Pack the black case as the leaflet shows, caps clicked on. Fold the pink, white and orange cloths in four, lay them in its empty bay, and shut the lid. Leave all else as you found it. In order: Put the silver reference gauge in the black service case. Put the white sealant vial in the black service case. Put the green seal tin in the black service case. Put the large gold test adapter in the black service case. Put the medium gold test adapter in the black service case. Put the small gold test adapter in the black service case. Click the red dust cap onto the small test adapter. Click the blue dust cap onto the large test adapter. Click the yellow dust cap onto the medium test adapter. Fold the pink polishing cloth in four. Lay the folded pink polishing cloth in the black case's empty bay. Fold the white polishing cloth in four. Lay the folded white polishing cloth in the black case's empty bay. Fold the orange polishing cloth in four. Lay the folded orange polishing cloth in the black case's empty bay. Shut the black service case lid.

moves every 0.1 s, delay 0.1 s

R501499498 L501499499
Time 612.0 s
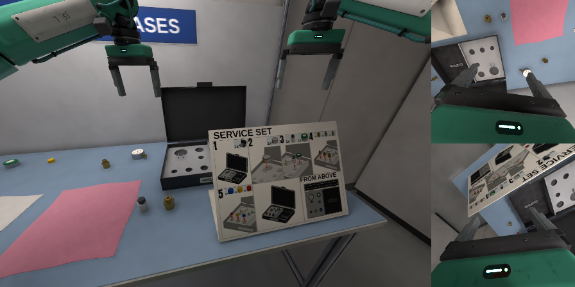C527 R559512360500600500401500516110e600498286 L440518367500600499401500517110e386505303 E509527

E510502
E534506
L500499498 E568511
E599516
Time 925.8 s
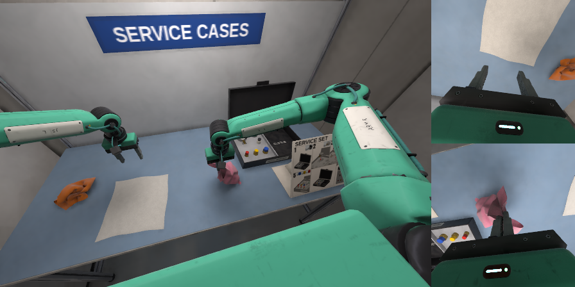C546 R500640342500600499403500476003e588557346 L406628349500600500404500472065e359536276 E486546

R477521493 L494499496
R477521493 L494499496
R477522493 L495499496
R477522493501499500500 L495499496
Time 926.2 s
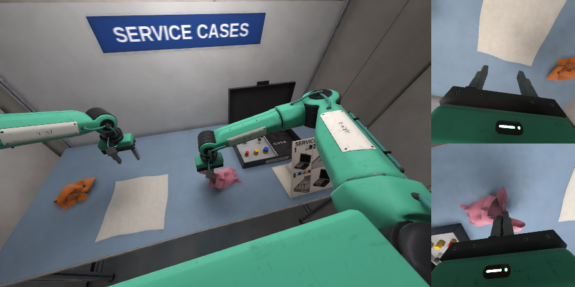C546 R489649339500600499403500476003e576563348 L403628347500600500404500472065e357537274 E486546

R478522493 L494499496
R479523493 L494499496
R479523494 L495499496
R479524494 L496499496
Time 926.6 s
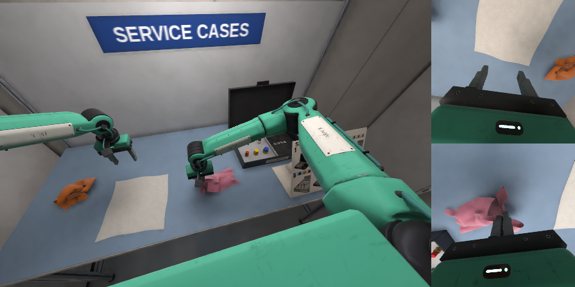C546 R481659337501600500403501475003e568569349 L401628346500600500404500472065e356537272 E486546

R480524494 L495499496
R480524494 L495499496
R480523494 L495499496
R481520494 L496499496
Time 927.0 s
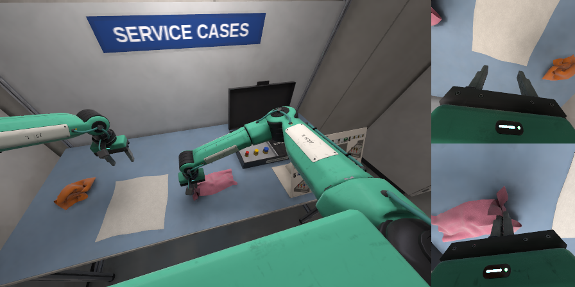C546 R471670335501600500403501475003e557577348 L398628345500600500404500472065e355537270 E486546

R484516494 L497498497
R489511496 L498498498
R494506498 L500499498
R497502499
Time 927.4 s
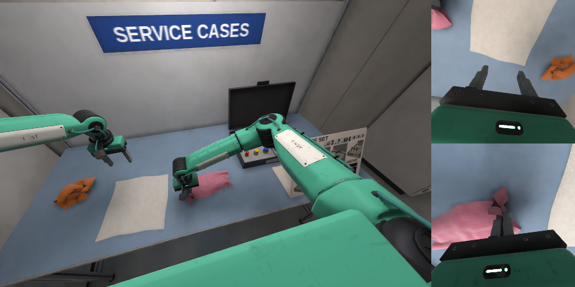C546 R464677333501600500403501475003e548583346 L397628344500600500404500472065e354538268 E486546

L501499499
hold
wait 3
R502499499 L502499499
R503499499
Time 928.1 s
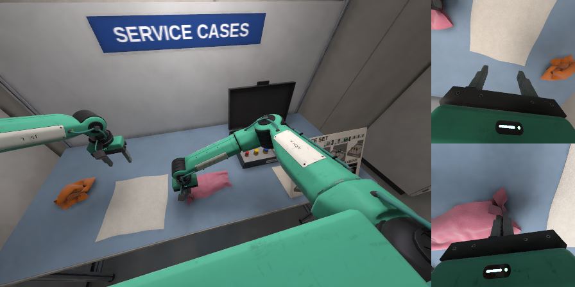C546 R464677333501600500403501475003e548583346 L396628344500600500404500472065e354538268 E486546

L502498500
hold
hold
hold
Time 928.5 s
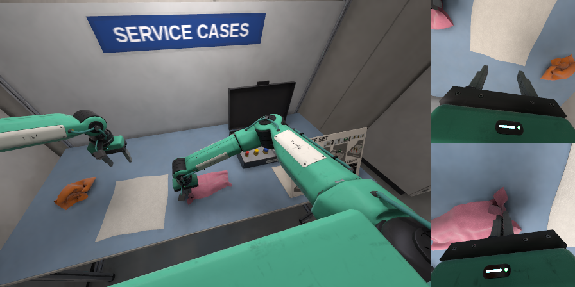C546 R464677333501600500403501475003e548583346 L397628344500600500404500472065e354538268 E486546

hold
R501500499
hold
R501501500
R500500499500500501514
R499498498500500501505
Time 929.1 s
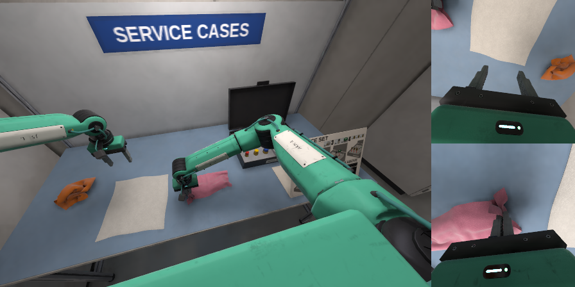C546 R464677333500600500403500475009e548584346 L397628344500600500404500472065e354538268 E486546

R498498499500500500503
R498500499
R498501498500500500507
R498500498
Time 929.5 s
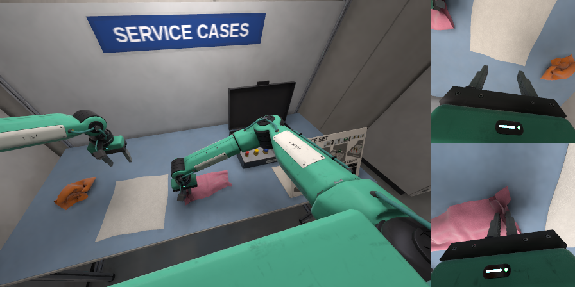C546 R463677333500600500403500475019e547584346 L397628344500600500404500472065e354538268 E486546

R498500499500500500506
R498500499
R498500498500500500506
R497499498
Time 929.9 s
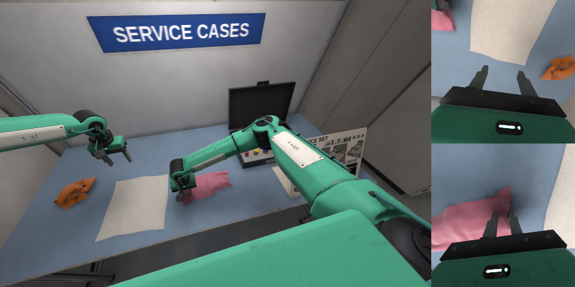C546 R461678332500600500403500475031e545585346 L397628344500600500404500472065e354538268 E486546

R497499498501500500506
R498500498
R498500498500500500507
R498500499
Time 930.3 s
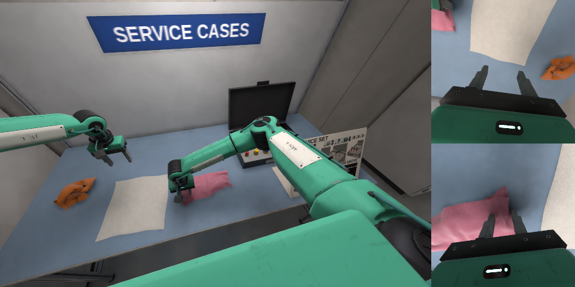C546 R460678332501600500403501475044e543585345 L397628344500600500404500472065e354538268 E486546

R498500499500500501506
R498500499
R498500499
hold
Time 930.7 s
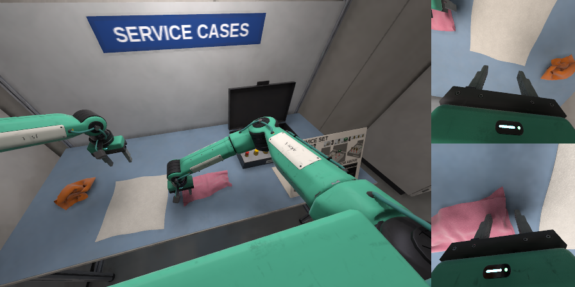C546 R458678332500600500403500475050e542585345 L397628344500600500404500472065e354538268 E486546

hold
hold
R501495499
R501490499500500500503
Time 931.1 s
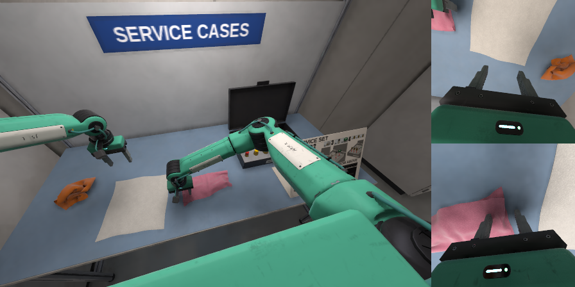C546 R458678332500600500403500475050e542585345 L397628344500600500404500472065e354538268 E486546

R501482499
R502476499500500500504
R505470502
R509468507500500500507
